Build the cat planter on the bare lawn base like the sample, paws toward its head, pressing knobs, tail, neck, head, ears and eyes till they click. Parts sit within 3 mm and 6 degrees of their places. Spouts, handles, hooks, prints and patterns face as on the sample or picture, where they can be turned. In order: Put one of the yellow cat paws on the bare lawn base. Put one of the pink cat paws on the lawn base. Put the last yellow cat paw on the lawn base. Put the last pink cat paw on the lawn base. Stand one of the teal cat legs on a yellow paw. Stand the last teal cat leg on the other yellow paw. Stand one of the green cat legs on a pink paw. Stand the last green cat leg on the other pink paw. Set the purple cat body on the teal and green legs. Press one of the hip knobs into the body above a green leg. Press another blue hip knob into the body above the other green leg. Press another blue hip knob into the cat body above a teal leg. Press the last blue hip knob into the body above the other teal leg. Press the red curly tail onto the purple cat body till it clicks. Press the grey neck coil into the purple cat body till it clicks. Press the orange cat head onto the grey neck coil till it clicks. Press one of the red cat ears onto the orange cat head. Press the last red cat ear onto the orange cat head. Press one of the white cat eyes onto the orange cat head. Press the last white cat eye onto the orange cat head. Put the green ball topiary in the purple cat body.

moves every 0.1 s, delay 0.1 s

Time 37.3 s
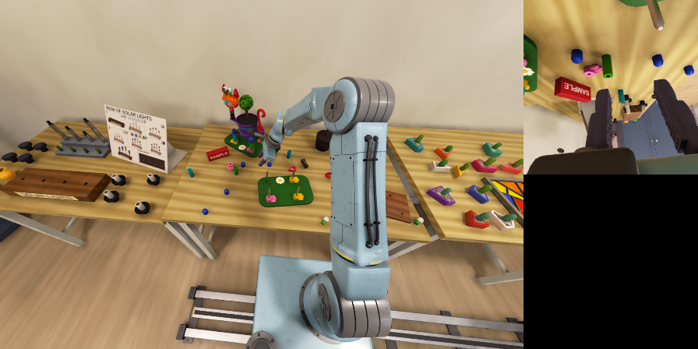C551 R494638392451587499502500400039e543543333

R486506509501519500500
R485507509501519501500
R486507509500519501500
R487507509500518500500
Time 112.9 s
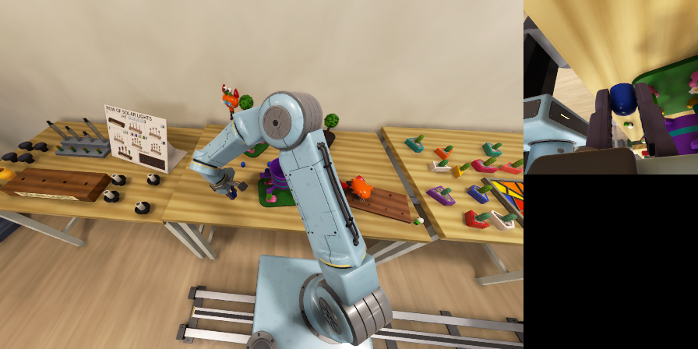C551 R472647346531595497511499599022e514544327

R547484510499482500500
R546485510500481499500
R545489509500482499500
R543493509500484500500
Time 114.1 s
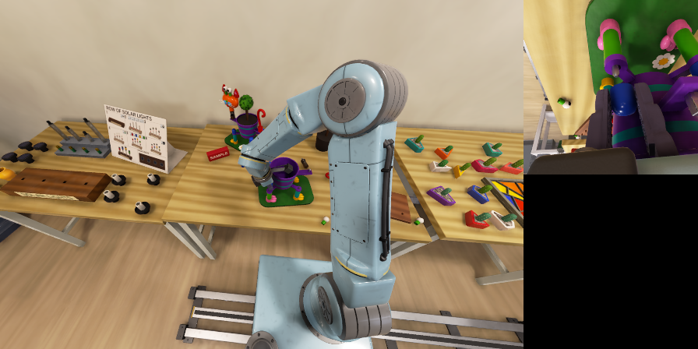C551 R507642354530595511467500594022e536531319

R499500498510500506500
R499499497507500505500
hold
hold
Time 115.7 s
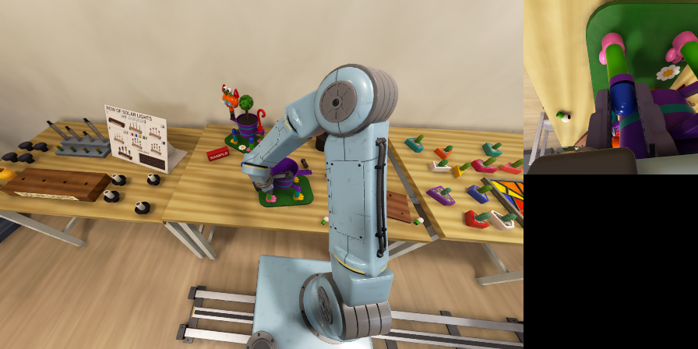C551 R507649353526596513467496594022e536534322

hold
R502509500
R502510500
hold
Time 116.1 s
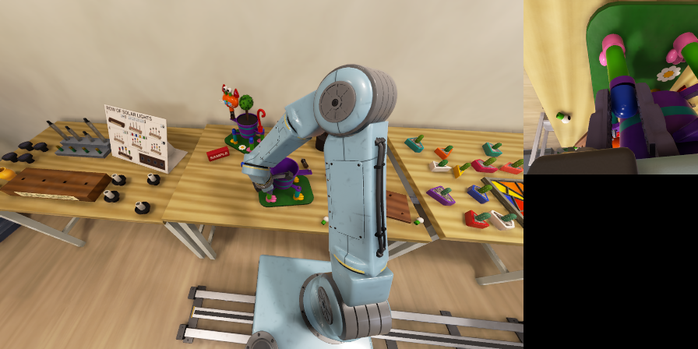C551 R507649353525596513467496594022e536534323

hold
R501505500
R501502500499500500510
R501501500499500500506
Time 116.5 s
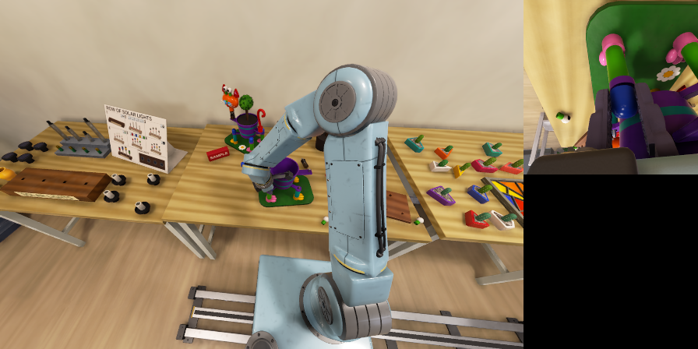C551 R507649353526596513467496594022e536534322

hold
R500500500
R500499500500500501500
R500496500498500505500
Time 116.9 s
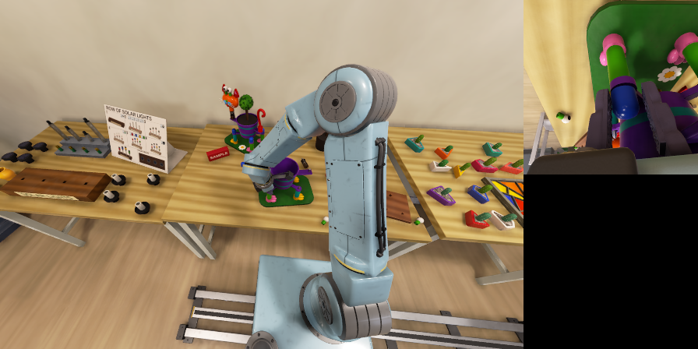C551 R507649353525596512467497594028e536534322

R500492499497500510500
R500489499496500512500
R499489499496499512500
R499490500496499512500
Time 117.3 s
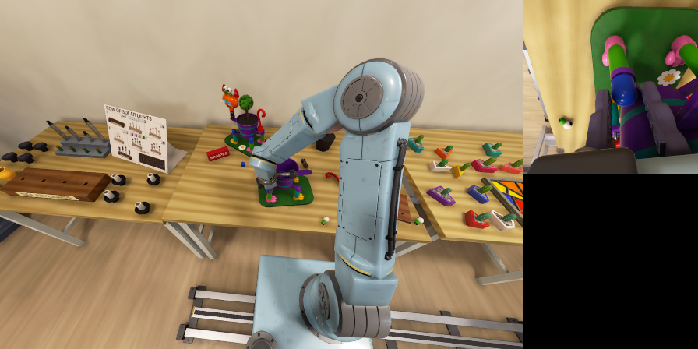C551 R507645353511599508467497594028e543532320

R499491500496500511482
R499494505497500507500
R497498509
R497500507
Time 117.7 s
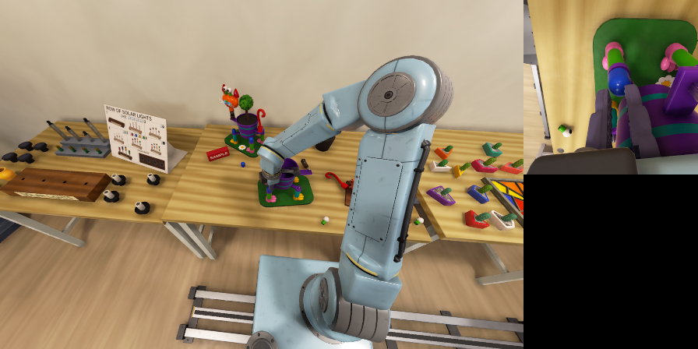C551 R507642354499600503467497594010e553531320

hold
hold
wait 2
R500500500500500500503
hold
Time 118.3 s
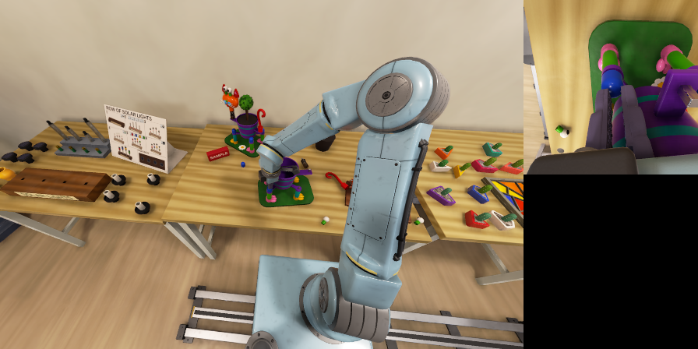C551 R506642355499600503467497594010e553532321

hold
R500500500500500500495
hold
hold
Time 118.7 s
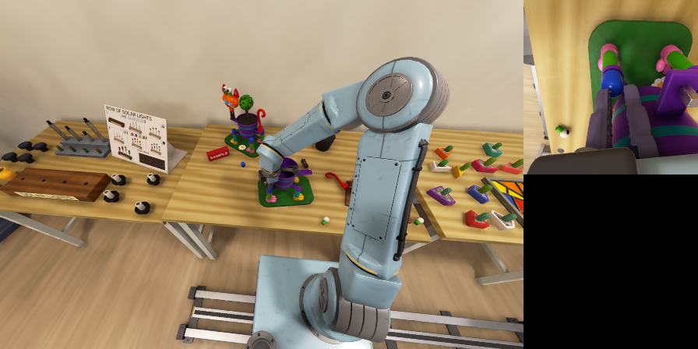C551 R506642355499600503467497594009e553532321

R500501500
R500503500
R500505500
R500505500
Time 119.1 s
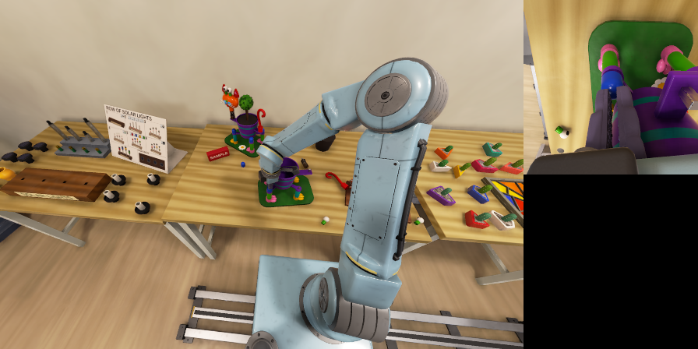C551 R506643355499600503467497594006e553532321

R500508500
R501510500
R501512500
R501514500
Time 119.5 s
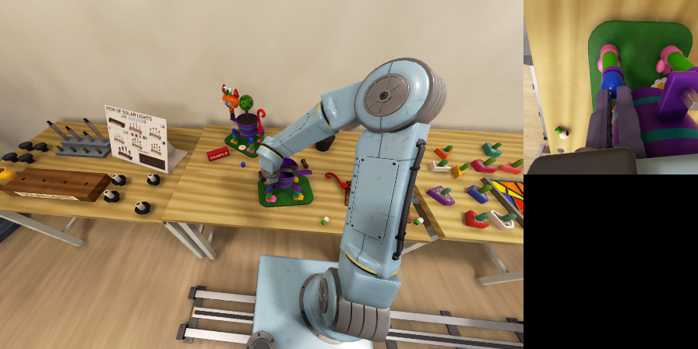C551 R506643356499600503467496594006e553533322

R501516500
R501516501
hold
hold
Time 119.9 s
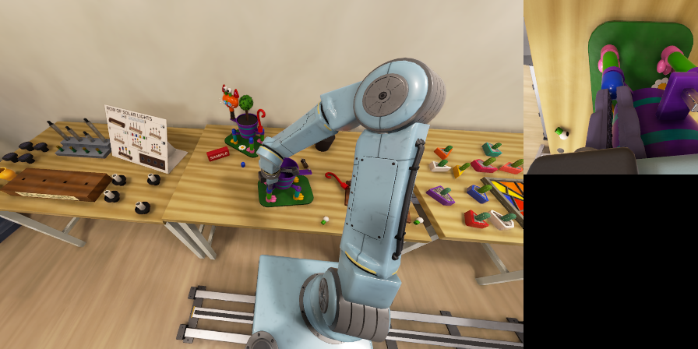C551 R506643356499600504467496594006e552533322

hold
hold
R501508500
R500501499499500500508
R500497499
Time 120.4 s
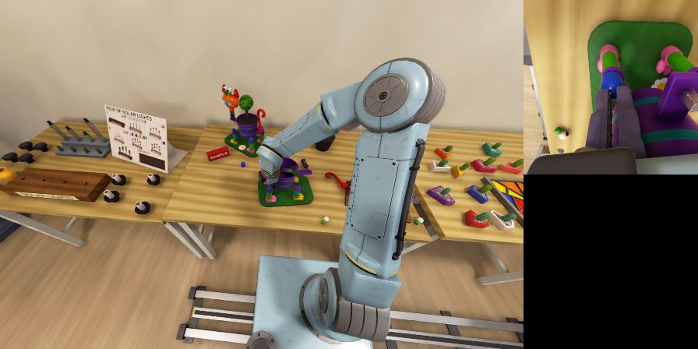C551 R506643355499600503467496594006e553532321

R500493499
R498486499
R494478500
R489468506499499503500
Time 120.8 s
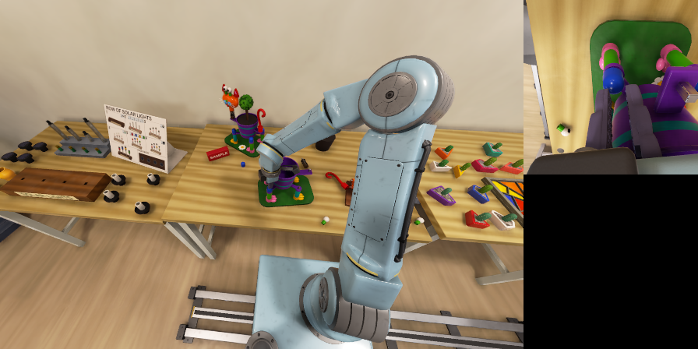C551 R506640355499600503467497594014e553531319

R485463515497499505525
R483470529497499506500
R480480541497498507500e509519527
R480491547496498508500e506528537
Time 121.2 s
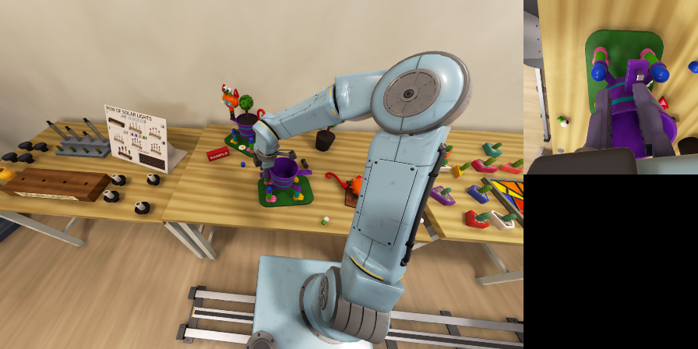C551 R500625361492600500466497594026e556530317

R481499548496498508500
R479507546497498507500
R480514546497498507500
R482523542497498507500
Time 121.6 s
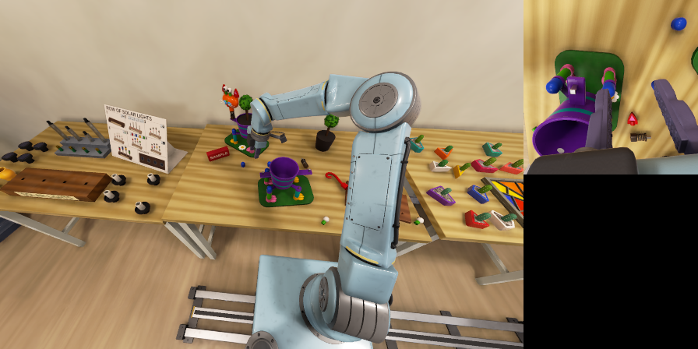C551 R491624382481598494463499593039e556543333

R484532536497498507500
R487540530496498508500
R490544523497498508500
R492546518498499507500
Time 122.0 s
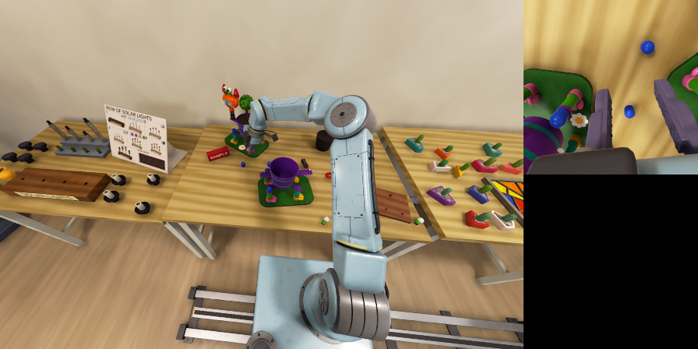C551 R484637398471595487460500592039e553562348

R492544515498499506500
R494534511
R497523508499499501500
R499511504
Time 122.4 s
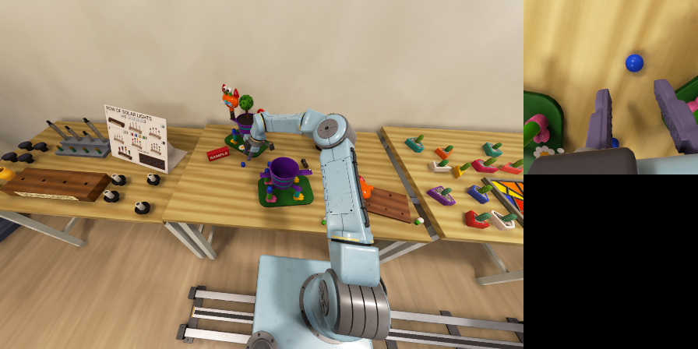C551 R480655405463592483458500591039e551579356

R500504501
hold
hold
R493509501
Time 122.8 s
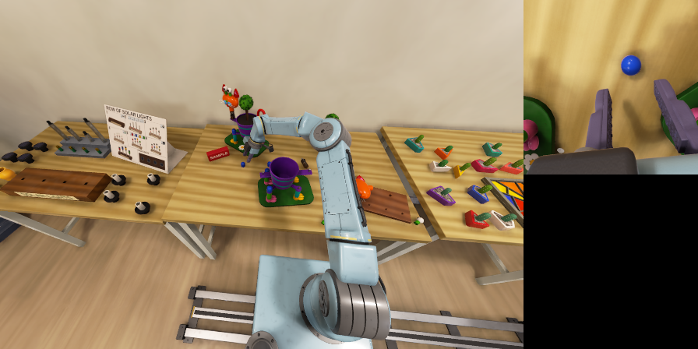C551 R480658406463591483458500591039e550582358

R487517502
R484523502
R487522501
R490518500
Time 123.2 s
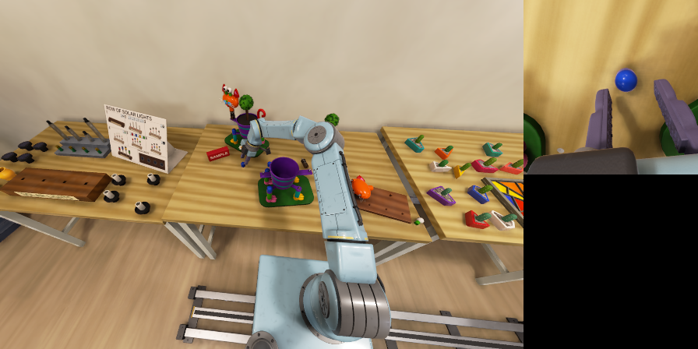C551 R476664406463591483458500591039e546587359

R493514500
hold
R499502500
R500501500500500500477
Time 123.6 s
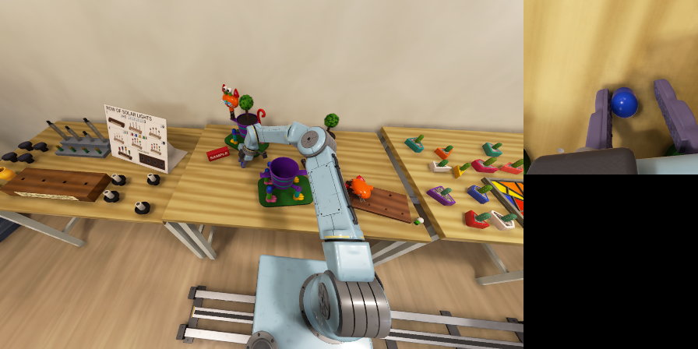C551 R472669406463591483458500591039e543591360

hold
hold
hold
hold
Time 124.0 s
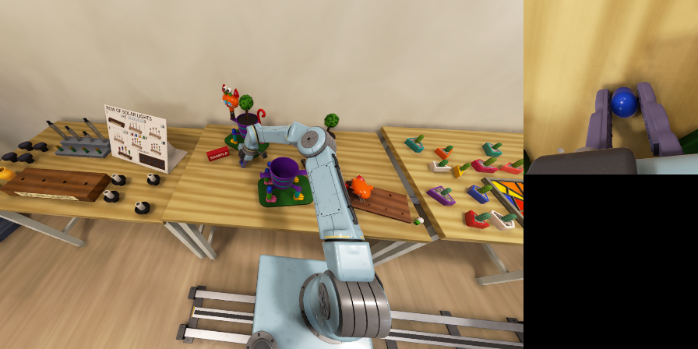C551 R472669406463591483458500591022e543591360

hold
hold
R500501500500500500490
hold
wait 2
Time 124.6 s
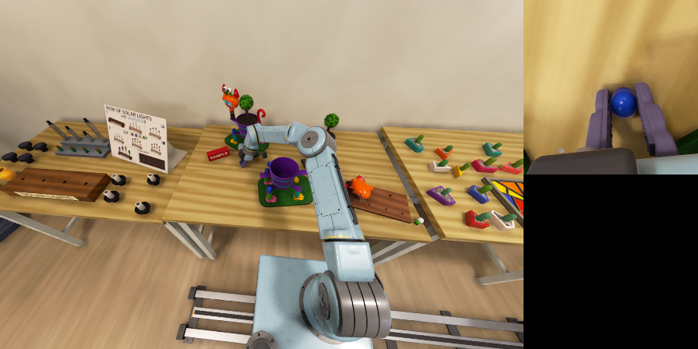C551 R472669406463591483458500591022e543591360

hold
R500490500
R500477500e504488497
R500461500
R500452501
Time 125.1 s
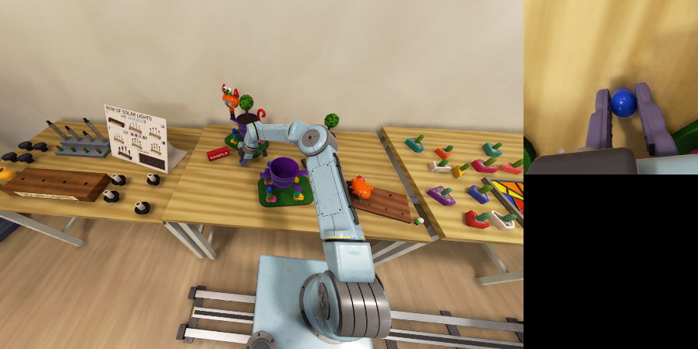C551 R473665406463591483458500591022e543588360

R500447500500501500500
R502446499
R507447497500501500500
R513450495500501500500
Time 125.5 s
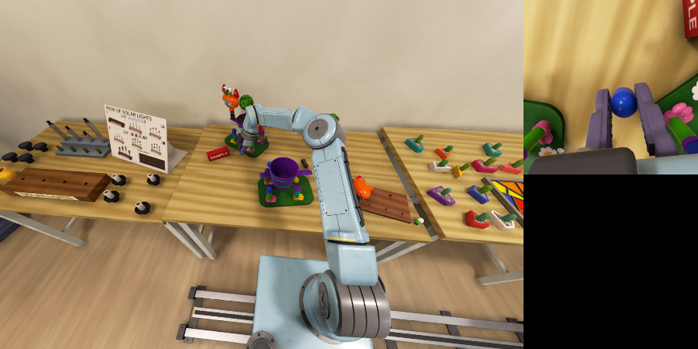C551 R473643406463591483459500591022e544576355

R522455491500502500500
R531460488
R538470485499501500500e535475482
R544478484499501500500
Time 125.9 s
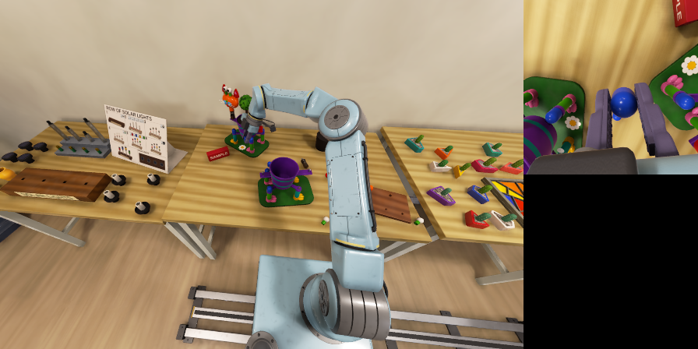C551 R482623403463592485461500592022e552562348

R548486482
R549492481499501500500
R549498481
R549502481500501500500
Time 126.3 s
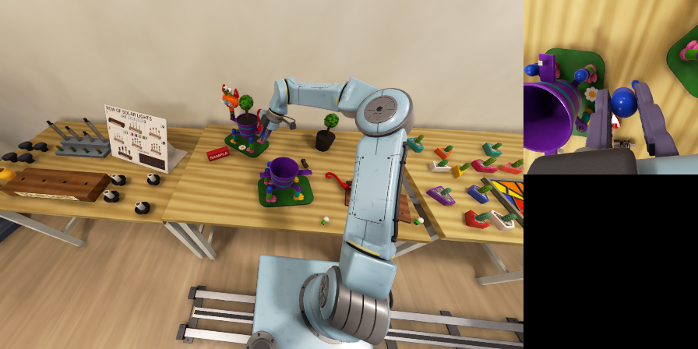C551 R502616395463591485462500593022e569552339

R549507481500501500500
R548514482499501500500
R543524484499501500500
R537532485500501500500
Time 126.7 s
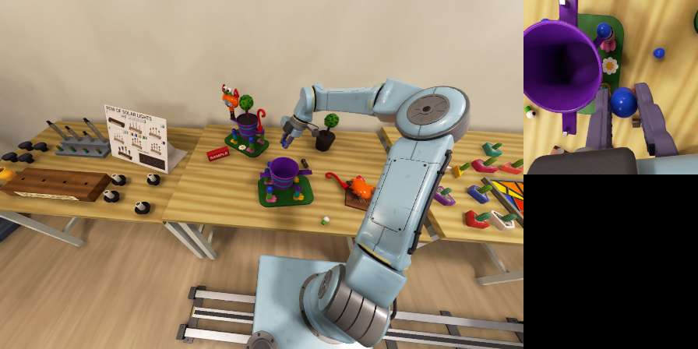C551 R524619387462591485464500593022e584547328

R526539487500501500500
R514541490500501500500
R505535492e511515507
R500525494
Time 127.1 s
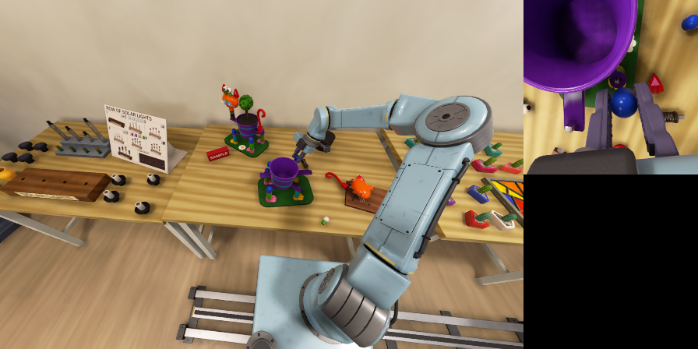C551 R535635382462591485465500594022e593551327

R499512496
hold
R501500500
hold
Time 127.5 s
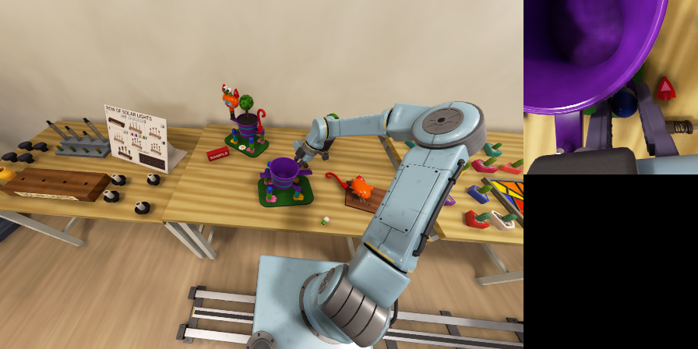C551 R535641380462591486465500594022e595554328

R499501500
R497505500500500499500
R495510499501500498500
R496511499
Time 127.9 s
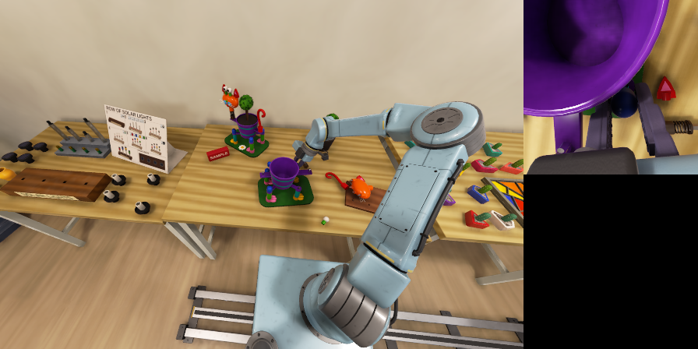C551 R535642380462591486465500594022e594554329

R498509500
R500508500
R500508500500500500510
R500505500500500500506
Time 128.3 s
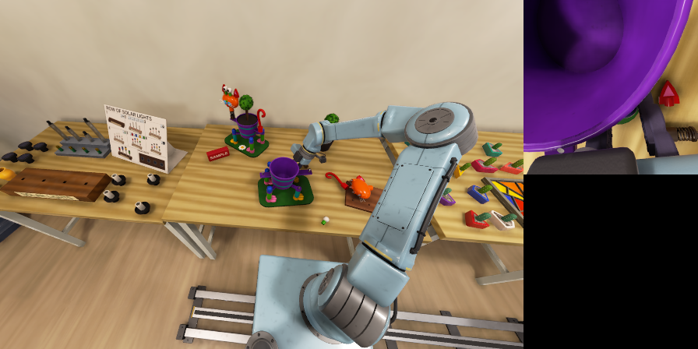C551 R534646379463592486465500594022e593556331

hold
hold
R500500500500500499500
R501496500502500493500
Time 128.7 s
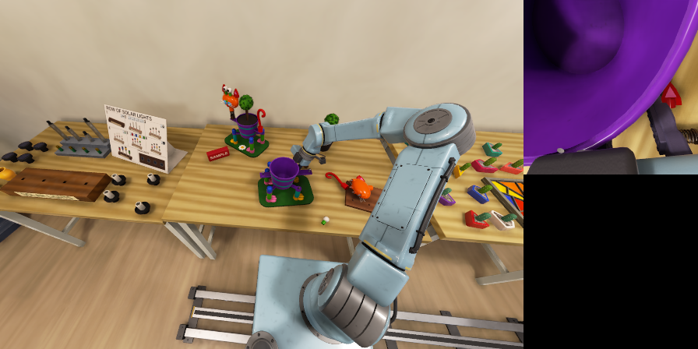C551 R534648379463592486465500594028e593556331

R502492499505500487500
R501490499506500484500
R502490501506500484500
R502490501506500484500
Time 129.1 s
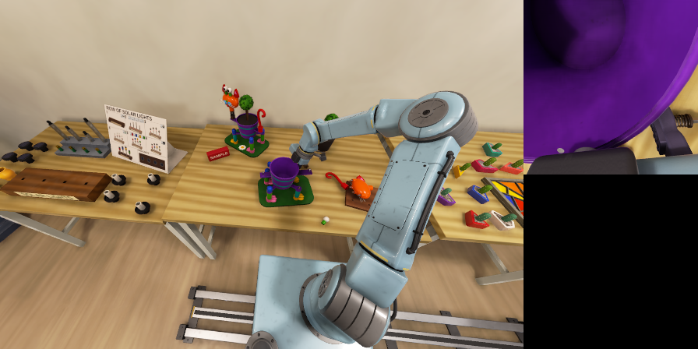C551 R534645379479597492466500594028e584548329

R502490501506500485482
R499493506504500490500
R497497510
R498500507
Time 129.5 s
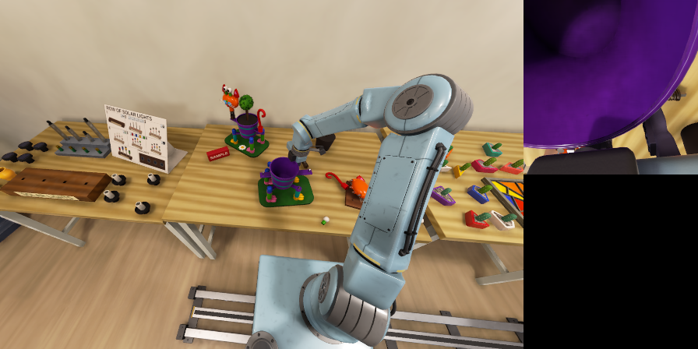C551 R535641381499600500466500594017e572540327

hold
R500500500
hold
hold
R500500500500500500503
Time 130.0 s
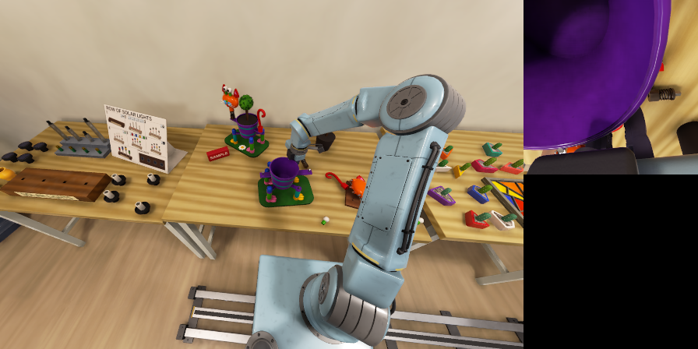C551 R534642382499600500466500594010e571541328

hold
R500500500500500500496
hold
hold
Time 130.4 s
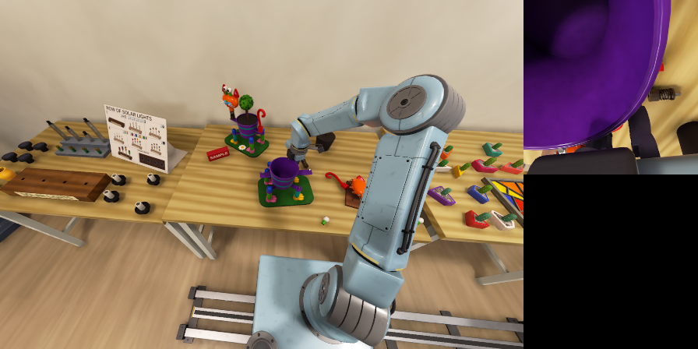C551 R534642382499600500466500594012e571541328

hold
R500501500
R500504500
R500506500
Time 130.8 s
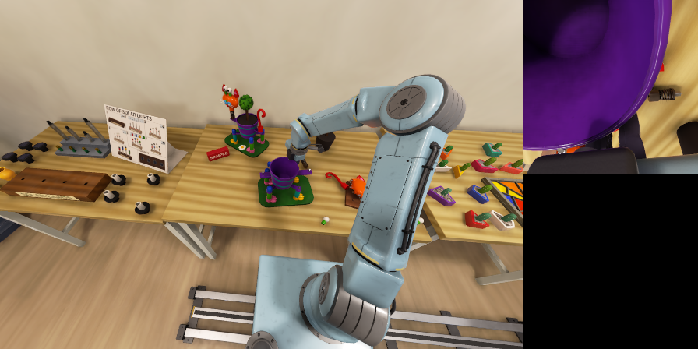C551 R534642382499600500466500594006e571541328

R500506500
R500507500
R500509500
R501512500
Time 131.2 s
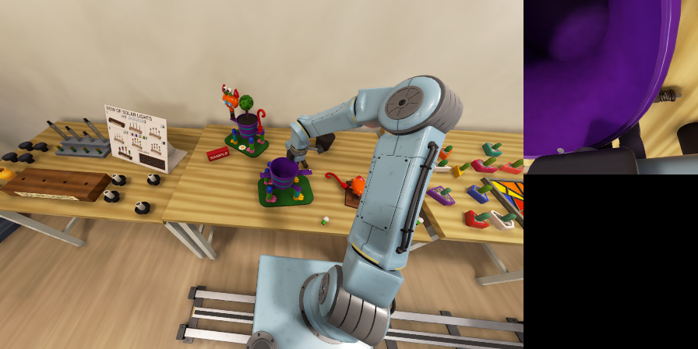C551 R534643383499600500466499594006e571542329

R501514501
R500514501
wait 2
R500507501
R500501500499500500508
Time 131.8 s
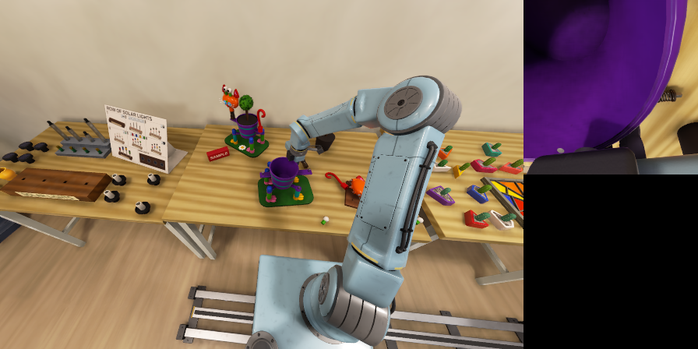C551 R534643383500600500466499594006e571542330

R500497500
R500493500
R502485501
R505477503
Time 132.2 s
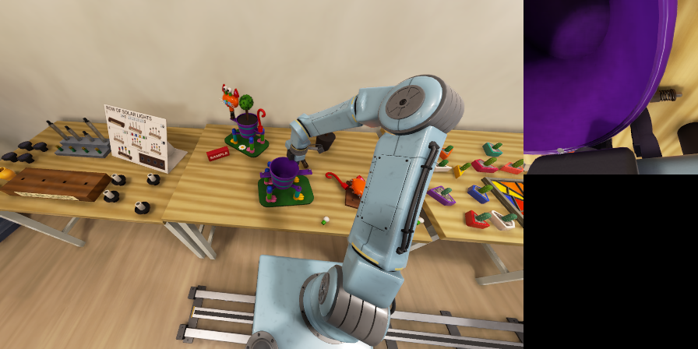C551 R534642382500600500466500594014e571541328

R506465504500503499500
R503456505500507498525
R493454509500512496500
R482461513499515495500
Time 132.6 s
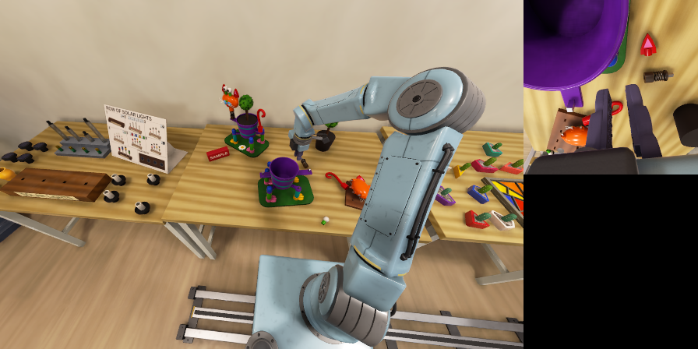C551 R536625384502600500473501596018e567534321

R470474519499517494500
R464486523499517494500
R460500525499517494500
R461511524499517494500
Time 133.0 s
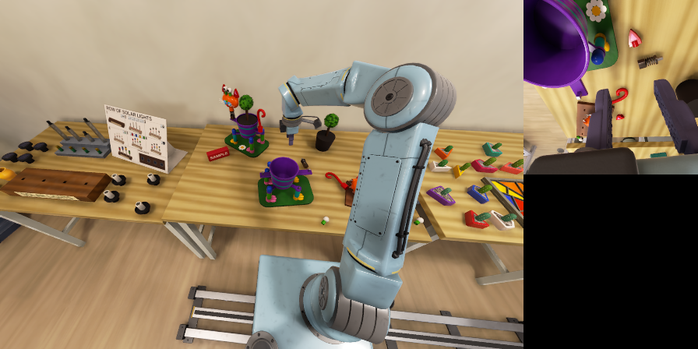C551 R525615391509600497495503600039e557536325

R466522521500517494500e469530531
R472531518500517494500
R479539513500517494500
R485543509499517494500
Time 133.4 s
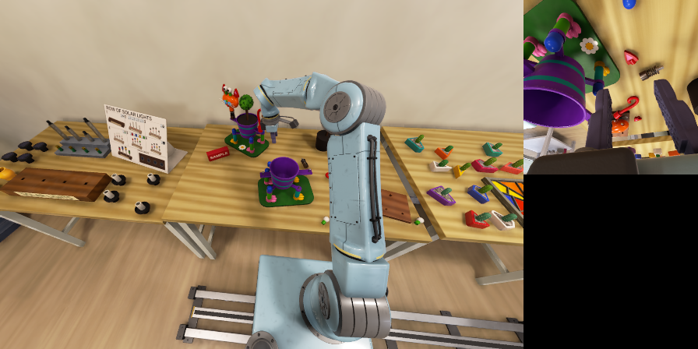C551 R510623401517598493521504598039e543548338

R491546506499517494500
R494548505500517494500
R497547504500515495500
R499544503500513496500
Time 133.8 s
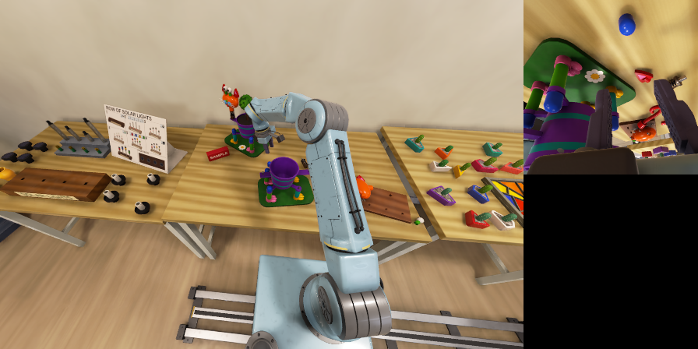C551 R505643403523596486546502589039e534562347

R501534503500509497500
R501523502
R501511502
R501504500
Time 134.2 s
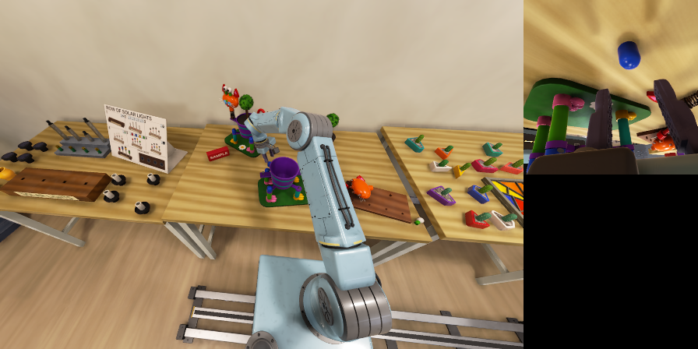C551 R505658405526595482558500582039e531572352

hold
hold
R500507503
R501515506
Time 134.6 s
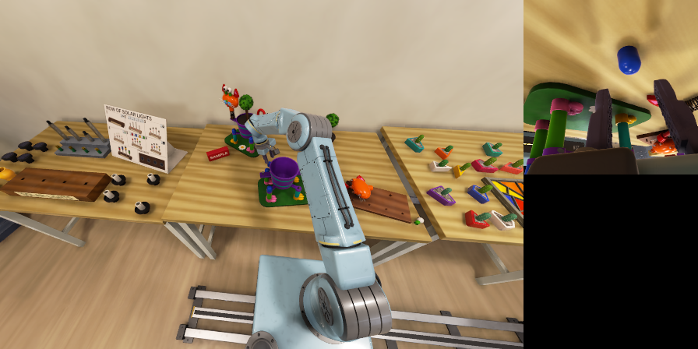C551 R505659405525595482558500582039e531573352

R502520506
R502519504e502516508
R502515503
R502512503
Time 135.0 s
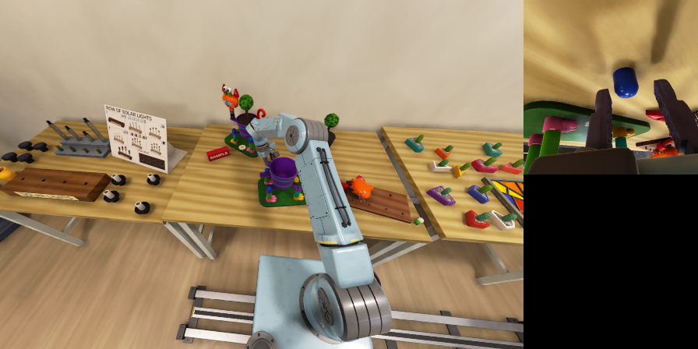C551 R506667407525595482558500582039e531579355

hold
hold
R500500500500500500477
hold
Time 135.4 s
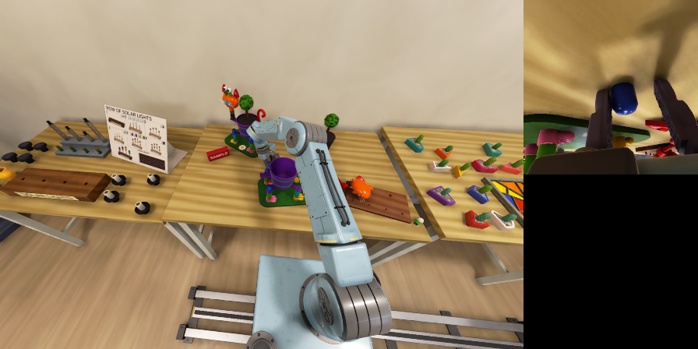C551 R506670408525595482558500582039e531581356

hold
hold
hold
hold
